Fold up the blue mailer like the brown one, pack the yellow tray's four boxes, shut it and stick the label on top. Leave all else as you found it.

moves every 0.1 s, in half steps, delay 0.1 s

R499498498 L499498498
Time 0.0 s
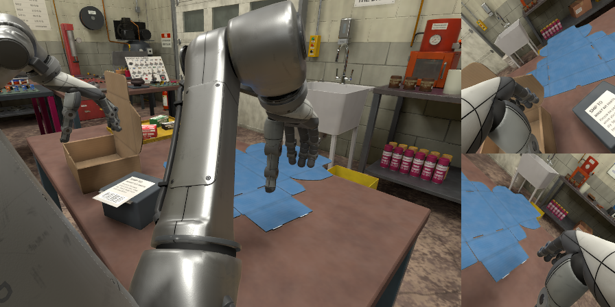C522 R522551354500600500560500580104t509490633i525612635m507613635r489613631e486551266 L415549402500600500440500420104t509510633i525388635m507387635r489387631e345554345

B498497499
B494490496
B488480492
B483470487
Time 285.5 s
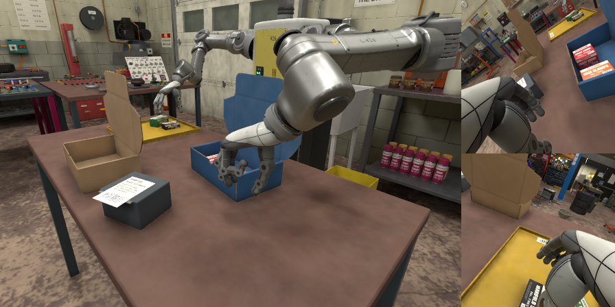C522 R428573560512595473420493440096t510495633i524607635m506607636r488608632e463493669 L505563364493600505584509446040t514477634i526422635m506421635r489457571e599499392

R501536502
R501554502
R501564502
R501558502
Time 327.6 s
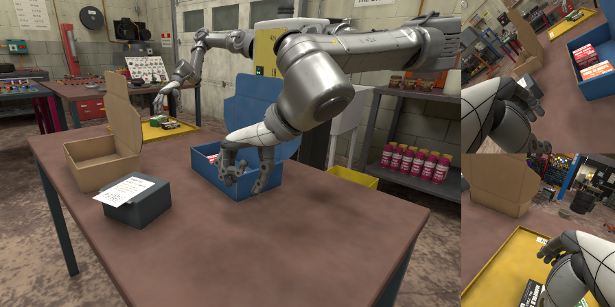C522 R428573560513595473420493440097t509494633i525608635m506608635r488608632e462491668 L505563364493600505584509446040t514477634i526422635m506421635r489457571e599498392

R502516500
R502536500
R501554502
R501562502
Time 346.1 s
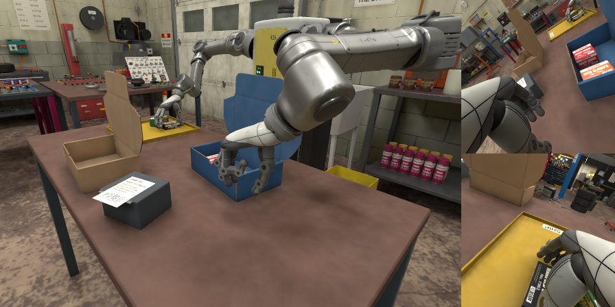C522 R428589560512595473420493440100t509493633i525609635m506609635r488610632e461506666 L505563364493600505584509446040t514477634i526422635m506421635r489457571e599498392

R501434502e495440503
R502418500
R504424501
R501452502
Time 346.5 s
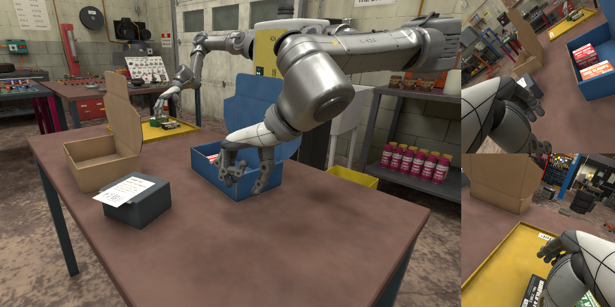C522 R428577559512595473420493440100t509493633i525609635m506609635r488610632e461496667 L505563364493600505584509446040t514477634i526422635m506421635r489457571e599499392

R501482502
hold
hold
R501518502t500501500i500499500m500499500r500499500
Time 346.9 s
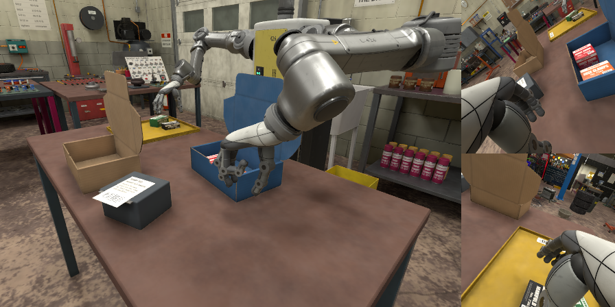C522 R428573560512595473420493440100t509493633i525609635m506609635r488610632e462491667 L505563364493600505584509446040t514477634i526422635m506421635r489457571e599499392

R501536502
R501554502
R501562502
R501560502
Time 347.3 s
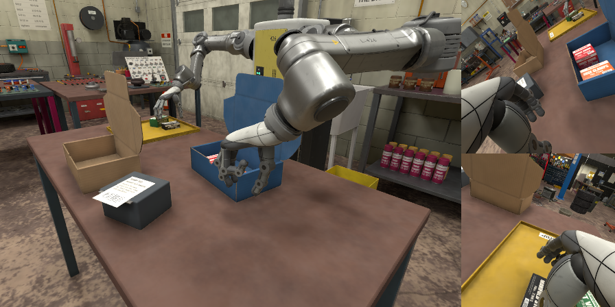C522 R428581560512595473420493440099t509494634i525608635m506608635r488609632e461497667 L505563364493600505584509446040t514477634i526422635m506421635r489457571e599499392

R501546502
R502524500
R502508500
hold
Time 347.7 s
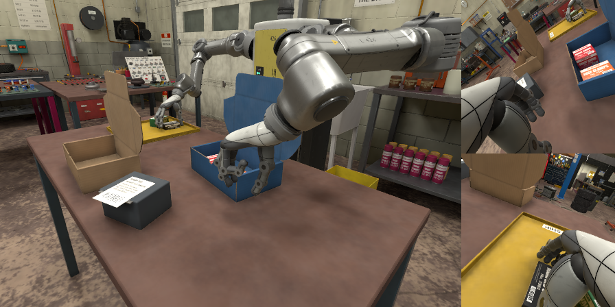C522 R428589560512595473420493440098t509494634i525608635m506608635r488609632e461505666 L505563364493600505584509446040t514477634i526422635m506421635r489457571e599499392

hold
R501466502
R501434502
R501418502500498500500
R502426500
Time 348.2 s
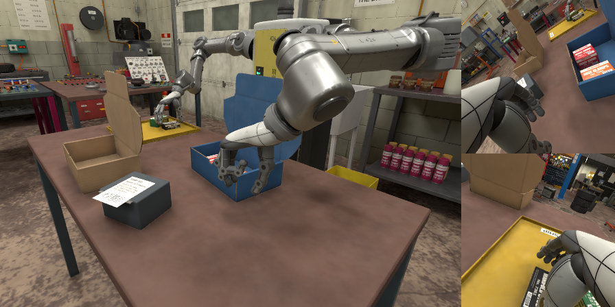C522 R428583560512595473420493440098t509494634i525608635m506608635r488609632e461500667 L505563364493600505584509446040t514477634i526422635m506421635r489457571e599499392

R502452500
hold
hold
hold
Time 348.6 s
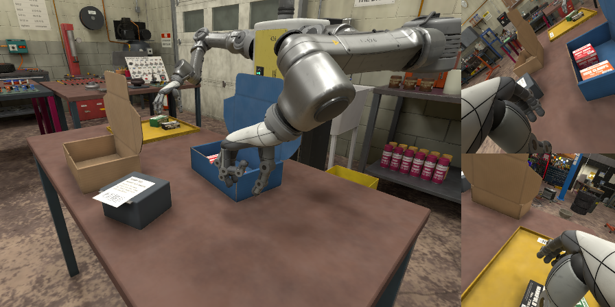C522 R428573560513595473421493439098t509494634i525608635m506608635r488609632e462491668 L506563364493600505584509446040t514477634i526422635m506421635r489457571e599499392

hold
R501516502i500499500r500499500e493508496
R501536504500502502500
R501554504
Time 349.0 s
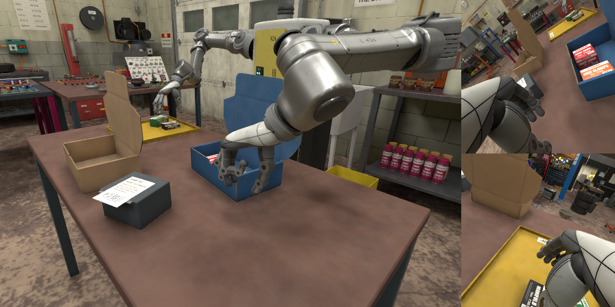C522 R428574560513595473421493439098t509494634i525608635m506608635r488609632e462492667 L505563364493600505584509446040t514477634i526422635m506421635r489457571e599499392

R501562504
R501558504
R501546502
R502526500
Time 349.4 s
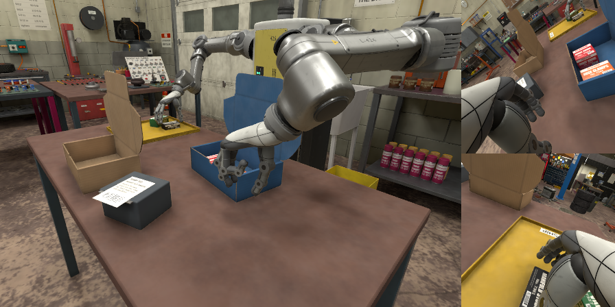C522 R428586560512595473420493440098t509494634i525607635m506608635r488608632e461502667 L505563364493600505584509446040t514477634i526422635m506421635r489457571e599499392

R502508500
hold
hold
R501466502
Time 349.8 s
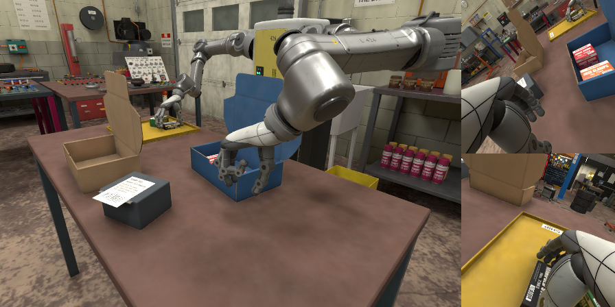C522 R428589560512595473420493440098t509494634i525607635m506608635r488608632e461505667 L505563364493600505584509446040t514477634i526422635m506421635r489457571e599499392

R501434502
R502418500
R502424500
R501452502
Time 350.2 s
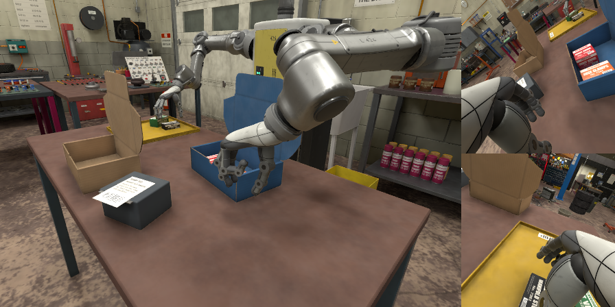C522 R428577560512595473420492440098t509494634i525607635m506608635r488608632e462496667 L505563364493600505584509446040t514477634i526422635m506421635r489457571e599499392

hold
hold
hold
hold
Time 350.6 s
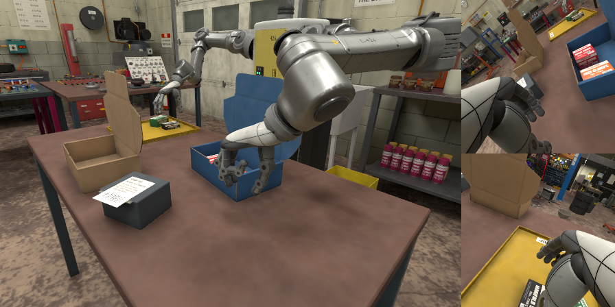C522 R428573560512595473420493440098t509494634i525607635m506608635r488608632e462491668 L505563364493600505584509446040t514477634i526422635m506421635r489457571e599499392

R500516500t500499500i500501500m500501500r500501500
R498536500t500498500i500503500m500502500r500503500
R498554501
R500562502e488546491
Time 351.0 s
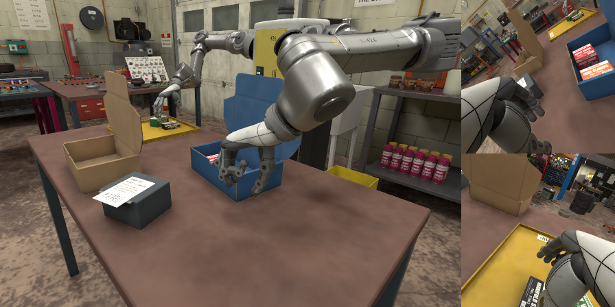C522 R428578560512595473420493440101t509493633i525610635m506610635r488610632e462494668 L505563364493600505584509446040t514477634i526422635m506421635r489457571e599499392

R501558502e490542491
R502544500e495538495
R502524500e497526495
R501508502500500500500e499510498
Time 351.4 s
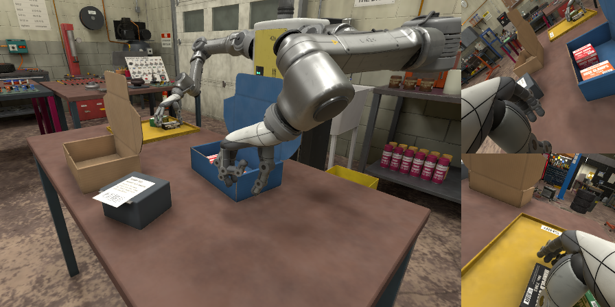C522 R428589560512595472420493440102t509492633i525610635m506610635r488611632e460503666 L505563364493600505584509446040t514477634i526422635m506421635r489457571e599499392

Re499504498
hold
hold
R501466502
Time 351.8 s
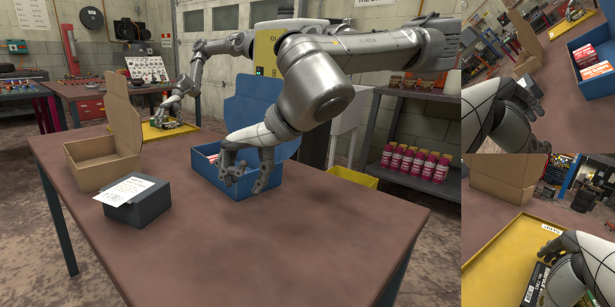C522 R428589560512595473420493440102t509492633i525610635m506610635r488611632e460505666 L505563364493600505584509446040t514477634i526422635m506421635r489457571e599499392

R501434502
R502418500
R502426500
R502454500
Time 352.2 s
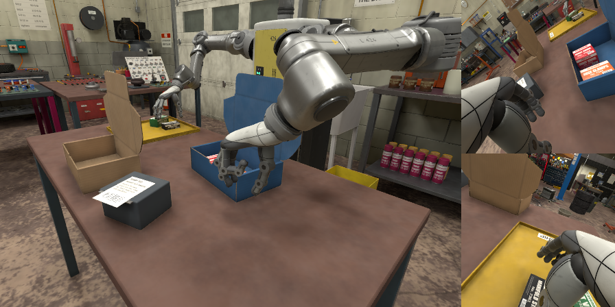C522 R428577560512595473420493440102t509492633i525610635m506610635r488611632e461496667 L505563364493600505584509446040t514477634i526422635m506421635r489457571e599499392

R501482502
hold
hold
R502516500t500502500i500497500m500498500r500499500
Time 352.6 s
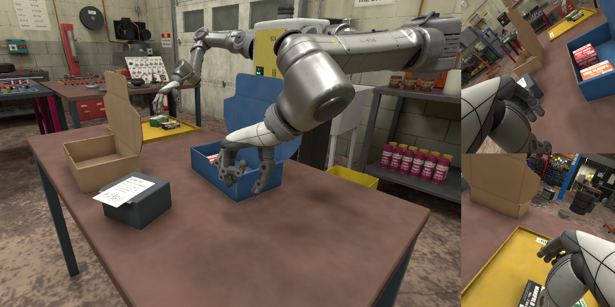C522 R428573560512595473420493440102t509492633i525610635m506610635r488611632e462491668 L505563364493600505584509446040t514477634i526422635m506421635r489457571e599499392

R504536501t500506501i500496501r500497500
R505556503t500502500i500498500r500499500
R503562503r500498500
R501558502
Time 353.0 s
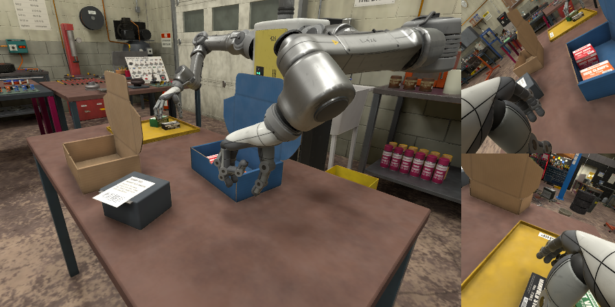C522 R428581560512595473420493440096t510496634i525607636m506608635r488609632e461497667 L505563364493600505584509446040t514477634i526422635m506421635r489457571e599499392

R502544500500500500500
R502526500
hold
hold
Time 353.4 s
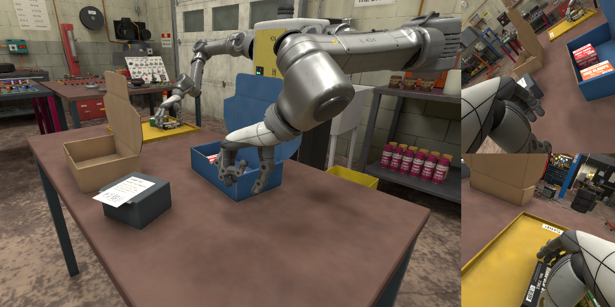C522 R428589560512595473420493440097t509495634i525608635m506608635r488608632e461505667 L505563364493600505584509446040t514477634i526422635m506421635r489457571e599499392

hold
R501466502
R501434502e498438501
R501418502
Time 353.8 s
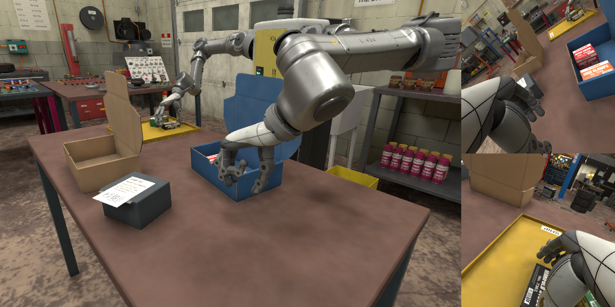C522 R428585560512595473420493440097t509495634i525608635m506608635r488608632e461503667 L505563364493600505584509446040t514477634i526422635m506421635r489457571e599499392

R502424500
R502454500
R501482502
hold
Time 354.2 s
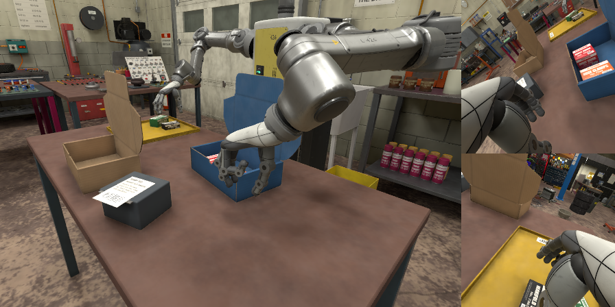C522 R428573560512595473420493440097t509495634i525608635m506608635r488608632e462491667 L506563364493600505584509446040t514477634i526422635m506421635r489457571e599498392

hold
R499516504m500499500
R499536506
R498554508
